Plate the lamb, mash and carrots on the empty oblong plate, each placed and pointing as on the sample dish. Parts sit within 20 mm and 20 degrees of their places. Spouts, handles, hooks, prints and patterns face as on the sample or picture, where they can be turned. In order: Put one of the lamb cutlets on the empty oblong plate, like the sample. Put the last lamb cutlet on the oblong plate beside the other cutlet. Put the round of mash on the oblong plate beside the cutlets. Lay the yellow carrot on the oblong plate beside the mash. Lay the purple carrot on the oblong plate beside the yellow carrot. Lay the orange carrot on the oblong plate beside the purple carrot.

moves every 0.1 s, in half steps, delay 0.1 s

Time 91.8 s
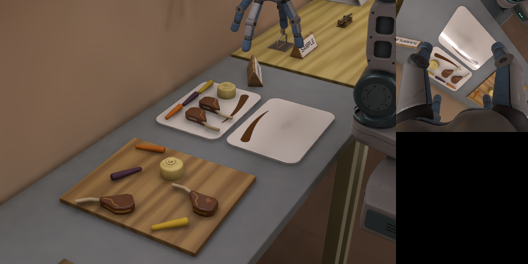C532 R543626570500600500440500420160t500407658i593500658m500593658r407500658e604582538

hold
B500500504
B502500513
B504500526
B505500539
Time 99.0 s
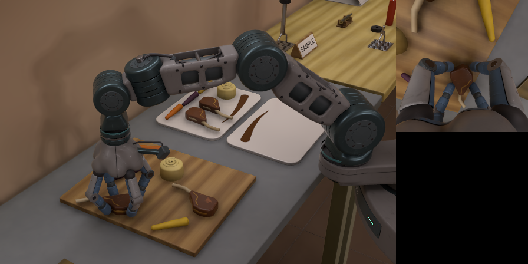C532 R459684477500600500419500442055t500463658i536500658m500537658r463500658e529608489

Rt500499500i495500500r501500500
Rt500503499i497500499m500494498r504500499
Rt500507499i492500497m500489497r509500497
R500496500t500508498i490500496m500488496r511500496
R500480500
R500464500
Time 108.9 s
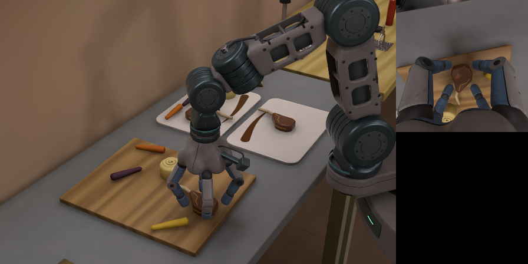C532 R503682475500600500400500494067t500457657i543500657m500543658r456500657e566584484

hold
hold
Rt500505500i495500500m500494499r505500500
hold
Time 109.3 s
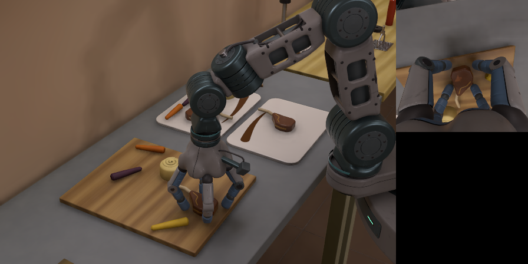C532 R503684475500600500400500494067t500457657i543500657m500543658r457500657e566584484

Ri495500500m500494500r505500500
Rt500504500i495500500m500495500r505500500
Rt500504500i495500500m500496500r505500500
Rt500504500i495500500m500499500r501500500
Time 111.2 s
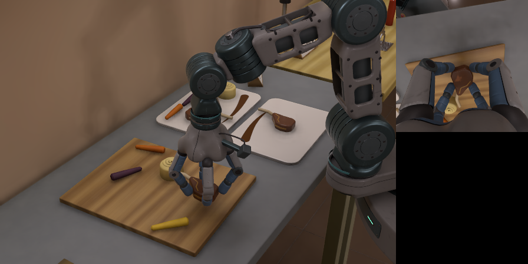C532 R504675476500600500400500494052t500465657i535500657m500535657r464500658e570583485

R548494574500502500500
R556492587500504500500
R559492592
R560494595501504498500
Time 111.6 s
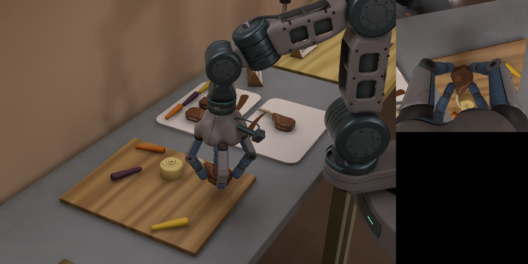C532 R513673490499600500400499496052t500465657i535500657m500535657r464500658e580581490

R562496595501504498500
R562496595
R560496595501504498500
R560498595
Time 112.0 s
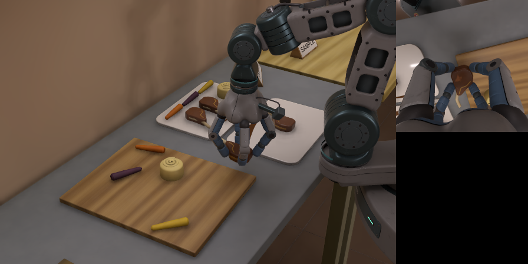C532 R526672510499600500400499498052t500465657i535500657m500535657r464500658e592582495

R560498595503504499500
R560498597e520508504
R560500595501504498500
R560504595501504498500
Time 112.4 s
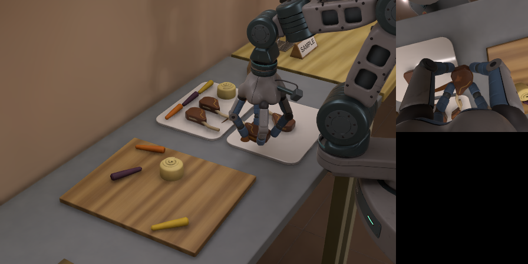C532 R538672530499600500400499500052t500465657i535500657m500535657r464500658e599584497

R562504595500504500500
R562506595502504501500
R560508595503504499500
R558514594501504498500
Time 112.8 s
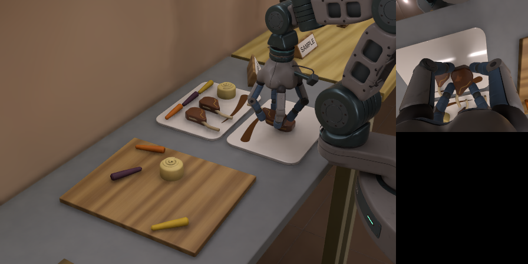C532 R551673551499600500400499503052t500465657i535500657m500535657r464500658e599585501

R555518591
R552522581503504499500
R544526566
R531530548
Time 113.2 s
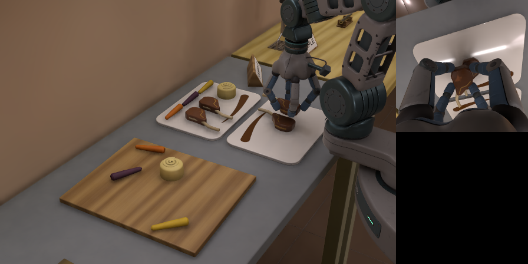C532 R563677569500600499400500506051t500465657i535500657m500535657r464500658e597583512

R521534534
R509532518
R505524506
R500512500
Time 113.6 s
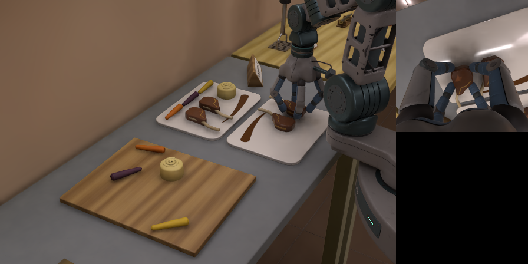C532 R568684577500600500400500506051t500465657i535500657m500535657r464500658e595582521

hold
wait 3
Rt500502500i496500499m500495499r505500499
Rt500499500i501500500m500499500r501500500
Rt500498500i502500500m500502500r498500500
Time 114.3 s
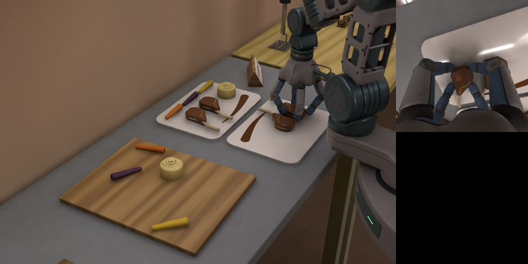C532 R568685577500600501400500506052t500464657i535500657m500535658r463500658e594582522

Rt500496500i504500500m500504500r496500500
Rt500494500i507500500m500508500r493500500
Ri506500500
Rm500504500r497500500
hold
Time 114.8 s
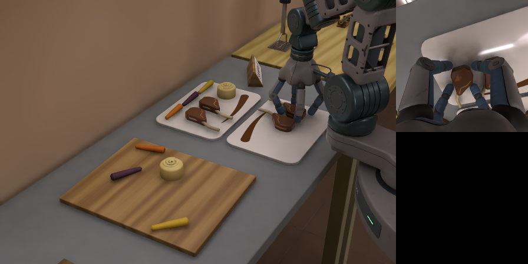C532 R568685577500600501400500506065t500458657i542500658m500542658r457500658e594582522

hold
hold
R499484497
R494466494
R475450479
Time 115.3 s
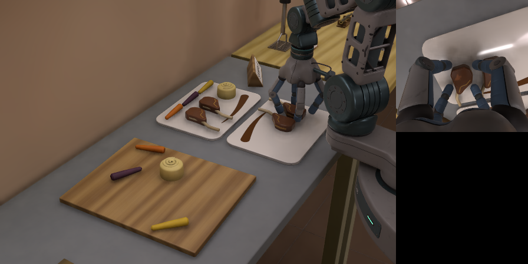C532 R568683577500600501400500506067t500457657i543500658m500543658r456500658e595582521

R453446464t500497500i502500500m500502499r498500499
R435452448498498499500
R425464438497496501500i502500500m500502500r498500500
R421472433499496502500r499500500
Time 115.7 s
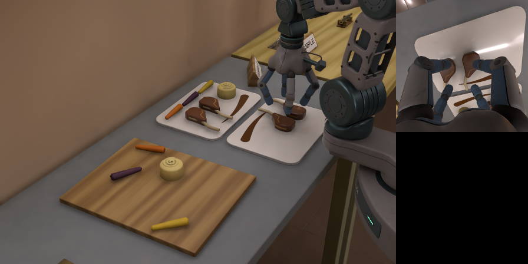C532 R558673569500600500400500506071t500455657i545500658m500545657r455500657e596583513

R417478432500496500500
R417484432498496499500
R417488432498496499500
R417490432499496502500
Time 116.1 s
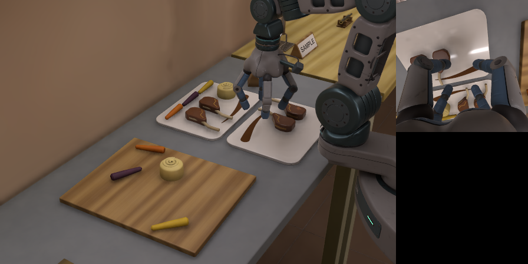C532 R540668554501600500400501503072t500454657i545500658m500546658r454500657e593582509

R417492432499496502500
R417494432499496502500
R416496434499496502500
R417498432499494502500
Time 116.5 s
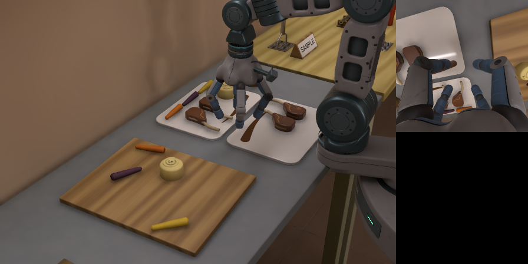C532 R523667540500600500400500500072t500454657i545500658m500546658r454500657e585581507

R417502432
R417504432499496502500
R417506432499496502500
R417508432499496502500
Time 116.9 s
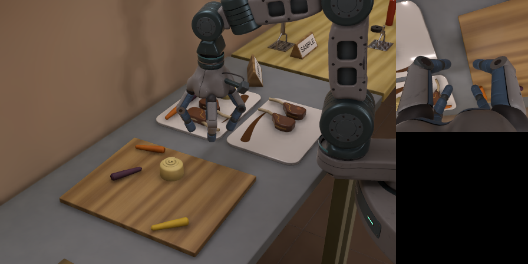C532 R505667525500600500400500497072t500454657i545500658m500546658r454500657e573582506

R418512434499496502500
R426514441499496502500
R440516452499496502500
R458514466
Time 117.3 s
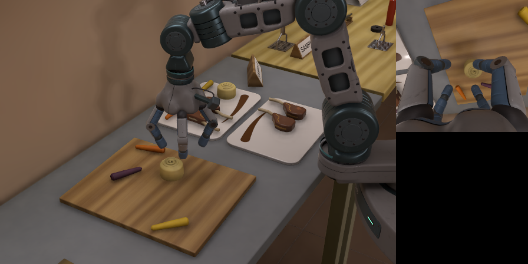C532 R489670512500600500400500494072t500454657i545500658m500546658r454500657e559585503

R473512479499498502500
R487506489
hold
hold
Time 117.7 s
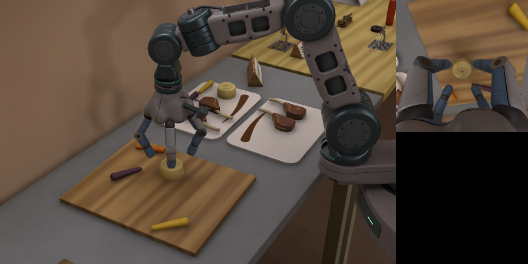C532 R484672507500600500400500493072t500454657i545500658m500546658r454500657e553588501

R501500503500500500500
hold
R499508502
R500522500
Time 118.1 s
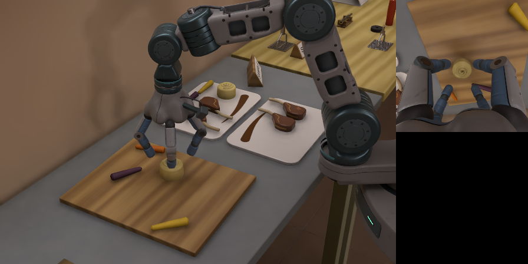C532 R484672507500600500400500493072t500454657i545500658m500546658r454500657e553588501

R500538500
R500546500
R500542500
R502532501
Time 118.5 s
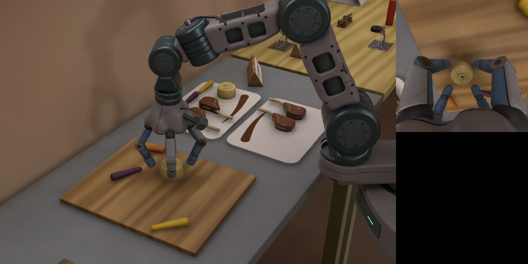C532 R484680507500600500400500493072t500454657i545500658m500546658r454500657e551589501

R502520501
hold
hold
hold
